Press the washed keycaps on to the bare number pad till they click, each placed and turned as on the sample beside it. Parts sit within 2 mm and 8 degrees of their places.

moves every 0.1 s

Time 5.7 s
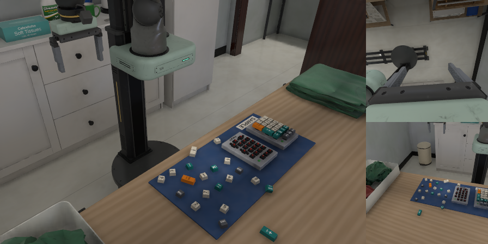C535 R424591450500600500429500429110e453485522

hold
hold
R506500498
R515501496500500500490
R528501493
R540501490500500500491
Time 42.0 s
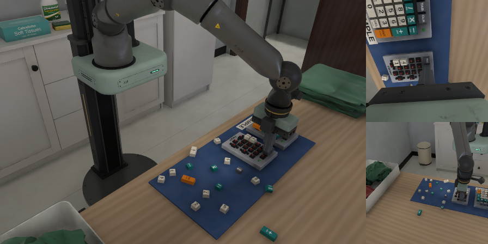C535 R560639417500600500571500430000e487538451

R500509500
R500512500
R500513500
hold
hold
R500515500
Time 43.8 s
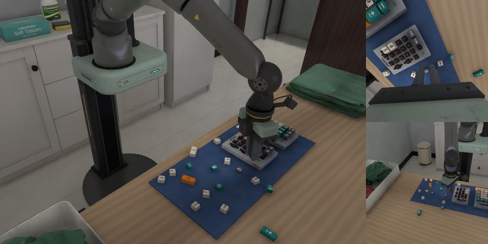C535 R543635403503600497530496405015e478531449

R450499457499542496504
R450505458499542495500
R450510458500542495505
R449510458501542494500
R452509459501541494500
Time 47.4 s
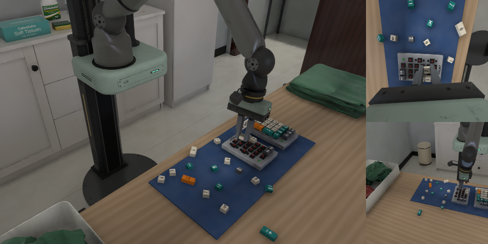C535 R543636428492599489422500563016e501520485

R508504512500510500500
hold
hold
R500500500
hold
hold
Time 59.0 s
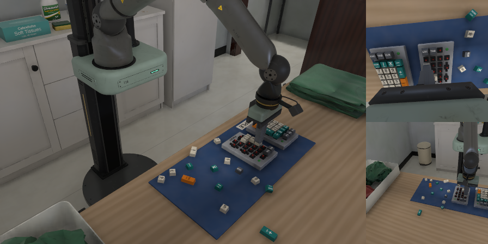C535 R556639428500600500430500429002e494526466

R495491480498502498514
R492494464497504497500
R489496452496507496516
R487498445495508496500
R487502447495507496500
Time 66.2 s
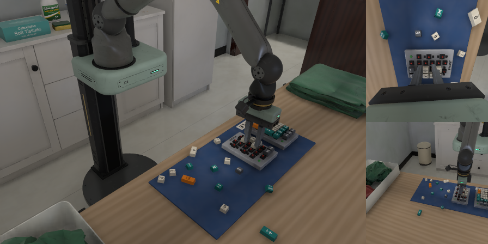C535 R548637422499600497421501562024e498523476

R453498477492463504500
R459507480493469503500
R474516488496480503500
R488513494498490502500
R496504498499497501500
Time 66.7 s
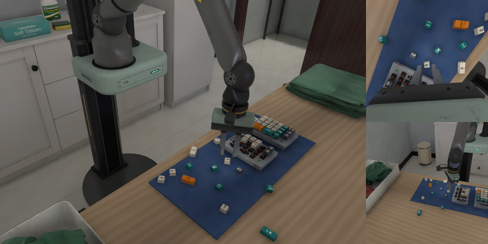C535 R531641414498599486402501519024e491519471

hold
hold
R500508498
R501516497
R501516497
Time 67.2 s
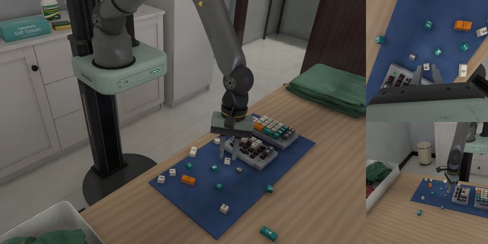C535 R531644413497599486402500518024e493521470

R500511498
R500506499
R500502500500500500483
hold
R500500500
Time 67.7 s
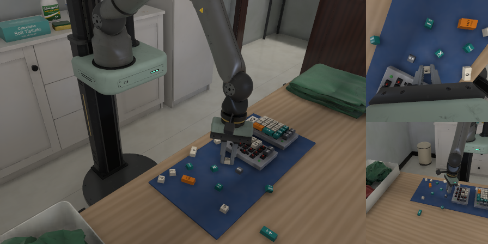C535 R531647412497599486402500518016e493523469

hold
R500498500
R500489501
R503479504500503500500
R514474512501517500500
R526476521501531500500
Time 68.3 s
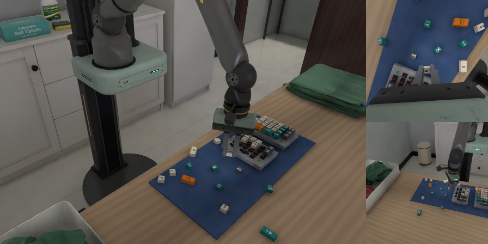C535 R533640415496599487405500530016e494520473

R532487524500537500500
R530499523500536501500
R519503514500522501500
R506502504499507500500
hold
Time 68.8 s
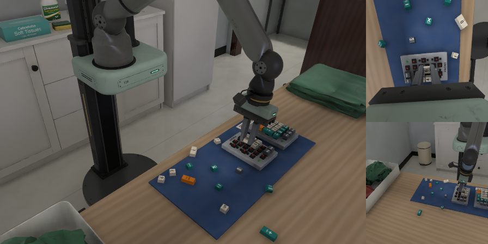C535 R545637424490599490429500571016e503524484

hold
R500505501
R499509501501499500500
R499510500
R500507500
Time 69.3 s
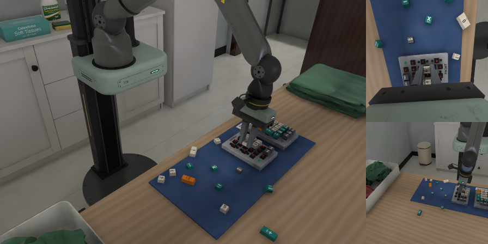C535 R545639424490599491429499570016e504526483

R500504500
R500501500500500499510
R500500500500500500504
R500499500501500499500
R502496501505500494500
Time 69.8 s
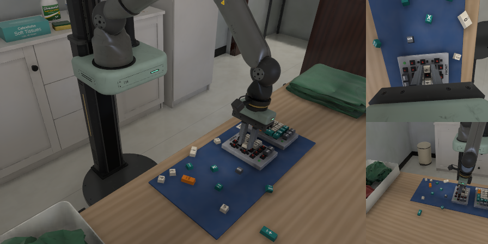C535 R545641424491599491429500570020e504526482

R502491501509500491500
R501492501507500493500
hold
hold
hold
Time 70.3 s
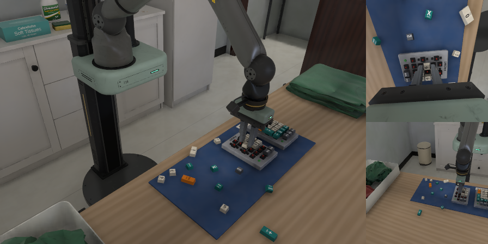C535 R546638425500600500429500570020e498523477

R500500500500500500480
hold
hold
hold
hold
R500503500
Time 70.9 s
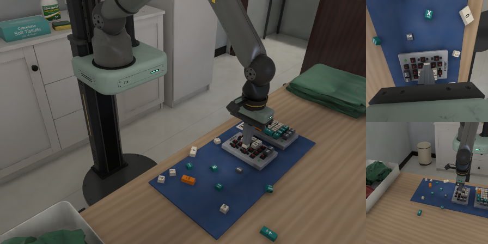C535 R546638425500600500429500570000e498523477

R500508500
R500512500
R500516500
R500517500
hold
hold
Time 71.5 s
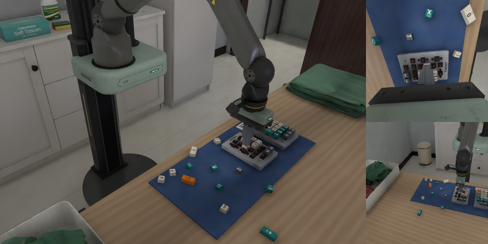C535 R546639425501600500429501570000e499523476

R500505500
R500495498500499501510
R503490490497494502509
R507489479494487505516
R512492462491476510500
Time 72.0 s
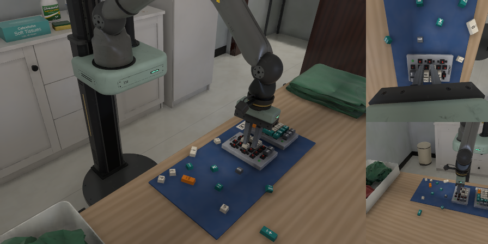C535 R547636420496600496422500563016e500525477

R516494447488467515508
R518495442487464518500
R518499444489465520500
R513512457492474517500
R508524472495484511500
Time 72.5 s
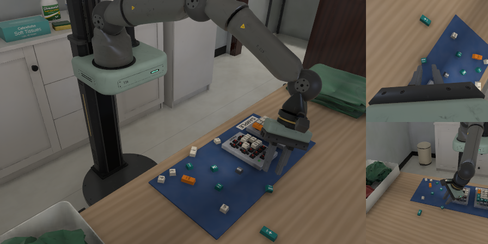C535 R556638391475591467403476507024e509550469

R504518486497492505500
hold
R501500500500499500500
hold
R500501500
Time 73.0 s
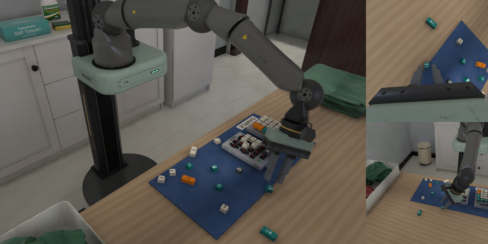C535 R557641389474590465404473502024e510558468

R499501500
R499507497499500502500
R498514494498501503500
R497515494
R497510496500500501500
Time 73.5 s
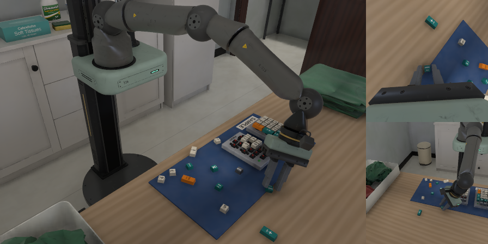C535 R556646387472589463404471504024e510564466

R498505498
R499502499500500500483
hold
hold
hold
R501499501
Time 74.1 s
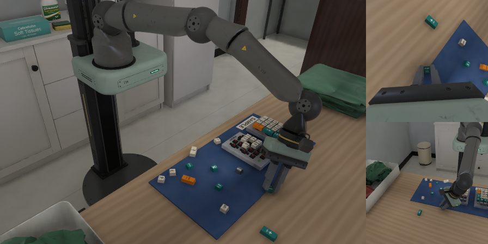C535 R556647386471589464405470504016e510565466

R503491504
R506480508500499499500
R505470514500493496500
R503466521501487493500
R502476528500481490500
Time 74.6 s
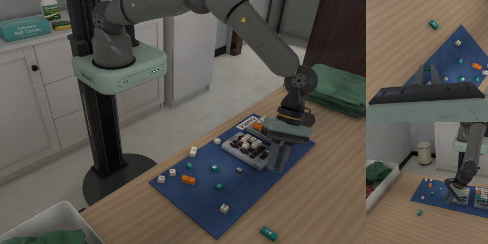C535 R558633394484590460403478490016e509546473

R503491532499477488500
R502498536498476488500
R502498541494473486500
R503498548490468484500
R503503547490470485500
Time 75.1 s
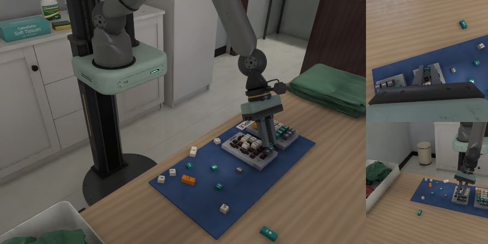C535 R560631417531583454419498441016e500518487

R502513535491478489500
R502515519494488493500
R501507508497495497500
hold
hold
hold
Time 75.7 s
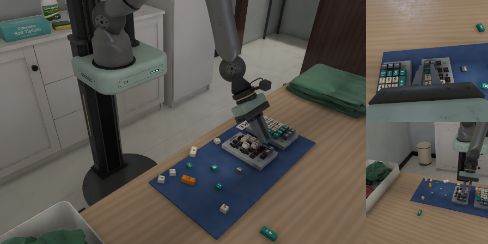C535 R560636424546576455430500429016e503518495

R500505499
R500509500
R500510500
R500508500
R500504500501500499500
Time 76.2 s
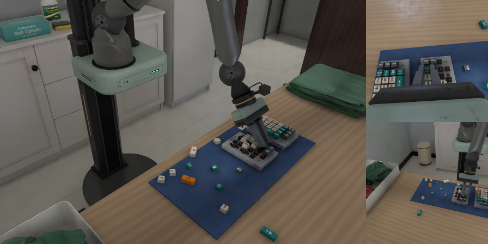C535 R560639424546577455430500429016e505521494

R500501500501500499510
R500500500500500500504
hold
hold
R500499499
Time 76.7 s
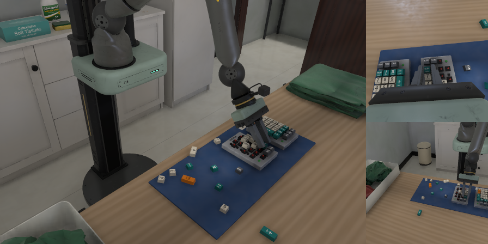C535 R560640424546577455430500429020e505520494

R500490500
R500483500501500501500
R500490501506500506500
R500501500512500512500
R499505498515500515500
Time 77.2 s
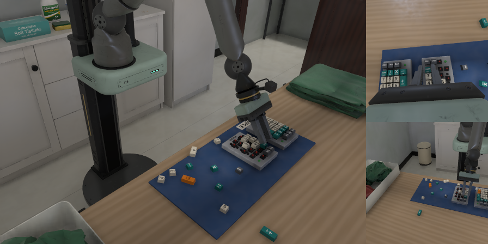C535 R560636424538584462429500429020e496515484

R499503499517500517500e474510446
R500503500518500518500
R500504502519500518500e499526470
R498503502517500516500
R498502503515500514500
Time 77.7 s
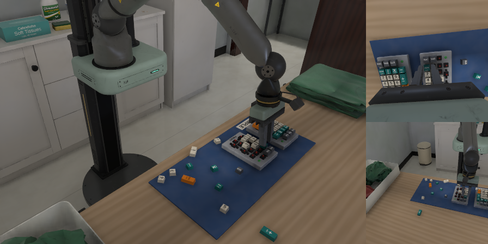C535 R560638424508599492429500429020e491526464

R498502501509500508500
hold
hold
hold
hold
hold
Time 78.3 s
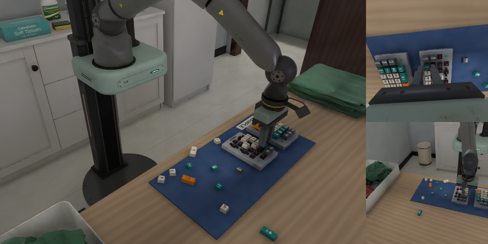C535 R559638425501600500429501429020e492530461

R500500500500500500480
hold
hold
hold
R500502500
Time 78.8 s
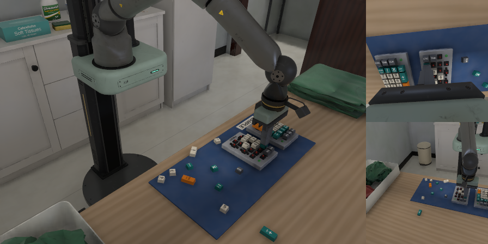C535 R559638425501600500429501429000e492530461

R500505500
R500510500
R500514500
R500517500500500501500
hold
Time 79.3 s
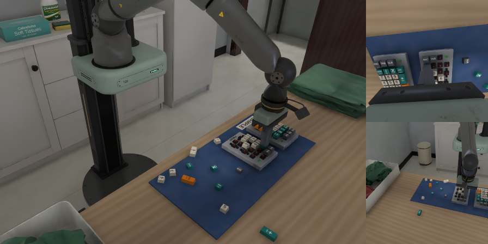C535 R559639425500600500429500429000e493531461

R500517501
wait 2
R500505500
R499495500500500500510
R494491495501499500509
R488491488502499501516
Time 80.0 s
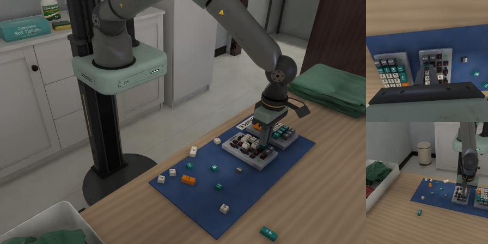C535 R558637424500600501430500429009e492530461

R478495477503499503500
R470496471503498505508
R466498467504498505500
R467502468504498505500
R475510476503498504500
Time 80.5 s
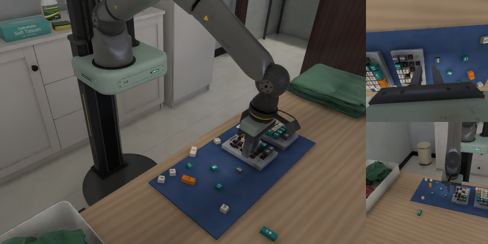C535 R542636408492599507432499427024e485533452

R484517485502499502500
R492513493501499501500
R497504497
hold
hold
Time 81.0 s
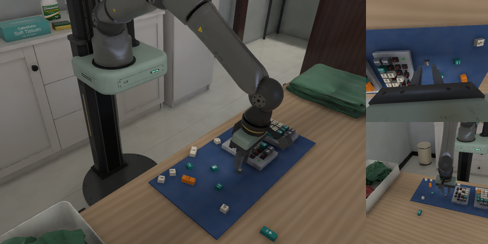C535 R538641404489599509433499425024e484537449

R500508500500501500500
R500516501
R500516501
R500511501
R500506500
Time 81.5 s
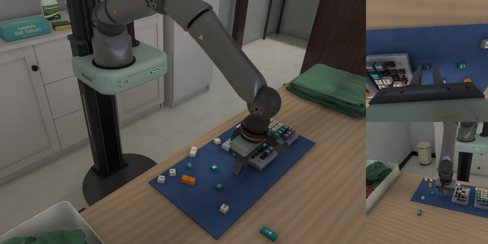C535 R538647404489599509433499426024e485541448

R500502500501500500483
hold
hold
R500500500
R500498500
R501489499
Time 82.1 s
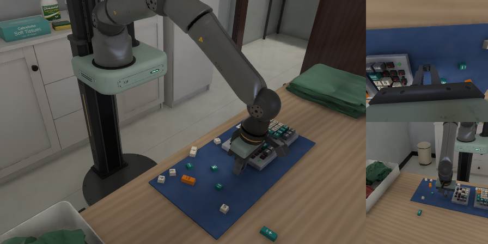C535 R538647404489599510433500426016e485541448

R502480498500499500500
R504475500499493499500
R507476503499485499500
R511484506500474498500
R515495508500464498500
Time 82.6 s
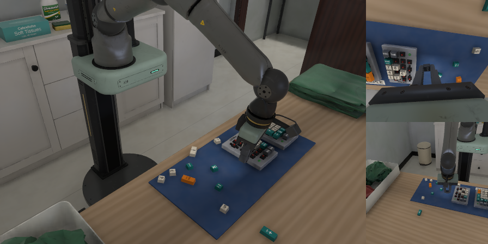C535 R541636405490599507452501412016e484535450

R516500508499459498500
R517500509499458499500
R516500509499459500500e502502501
R517500509499459500500
R517501509499459501500
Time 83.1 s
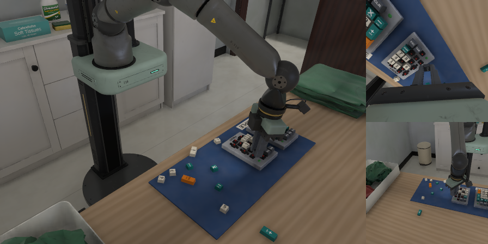C535 R550636410490599497529500404016e486536451

R516502509499461502500
R512503506499470502500
R508503504499481501500
R504502502499490500500
R501500501500497500500
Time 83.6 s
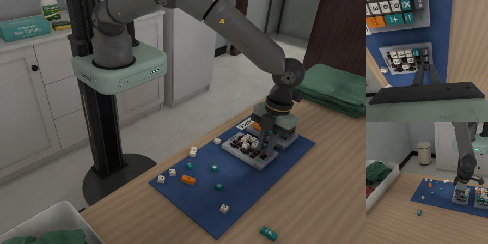C535 R556637413490599490571500430016e489537453

hold
hold
R500505500
R499509500
R500510500
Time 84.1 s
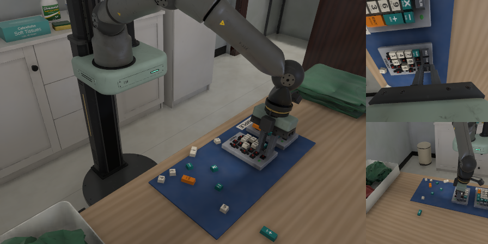C535 R556639413490599490571500430016e489538452

R500508500
hold
R500501500500500500510
R500500500500500500504
R500500500501500499500
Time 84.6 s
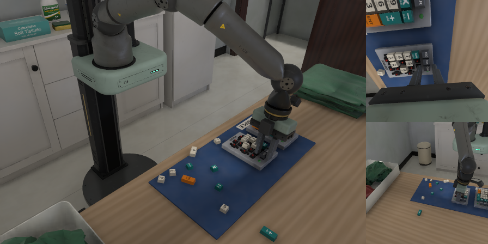C535 R556641414490599490571500430026e489540452

R501495501506500495500
R501490501510500491500
R501493500507500493500
R501498501
hold
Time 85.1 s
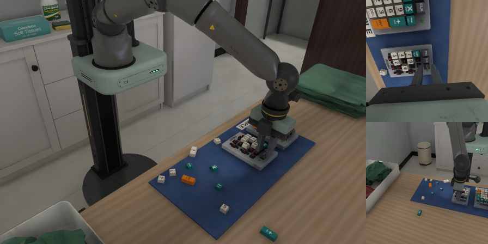C535 R557638414499600500571500430020e484539448

hold
hold
hold
R500500500500500500480
hold
hold
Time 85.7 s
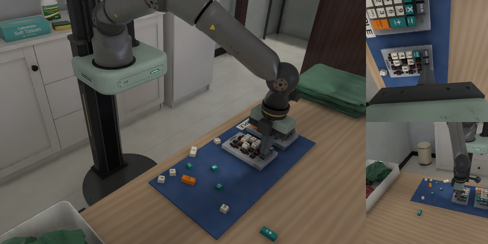C535 R557638414499600500571500430000e484539448

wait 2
R499503500
R499508500
R500512500
R500516500
R500517500
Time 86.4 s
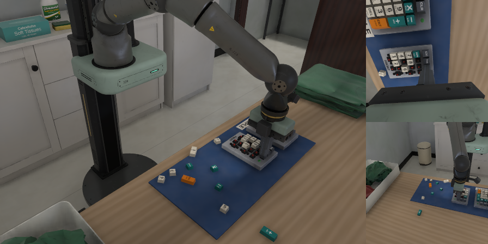C535 R556639414500600500571500430000e484539448

hold
hold
R500505500
R499495499500500500510
R494490492501499499508
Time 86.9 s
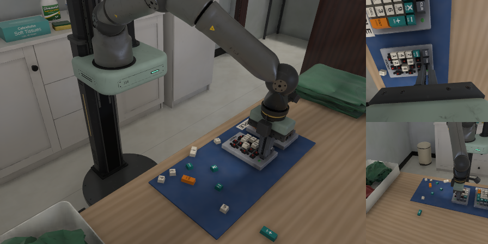C535 R556638413500600500571500430010e484539448

R486489481501498498506
R475493466502496498500
R465495454503495497512
R461501448504495497500e469519474
R461508448504494497506
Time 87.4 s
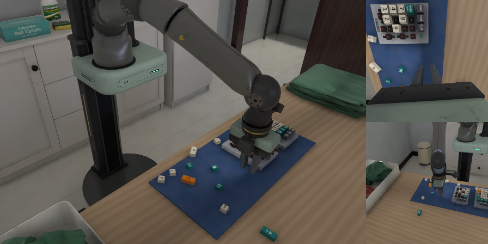C535 R539636391504600506577501436024e471542439

R461510449504494496500
R462509452503495496500
R471509462502496498500
R482508476501497499500
R492504489
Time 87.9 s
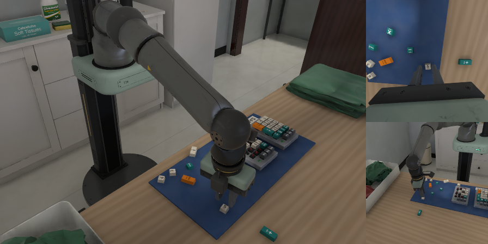C535 R524641371508599512582500442024e463557430

R497501497
R500500500500500500500
hold
R501500500
hold
